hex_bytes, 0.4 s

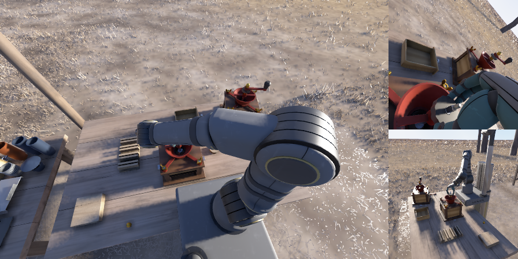R -67 509 313, 1 100 1, 55 -1 84, 37, tips 13 14 105, 18 64 106, 3 63 105. Base. Head -11 54. Camera 1524, 0 81 58, 100 0 0

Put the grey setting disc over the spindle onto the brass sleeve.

7FD80773D80080080074E7FC7A18028018518037FF848803800800800800800
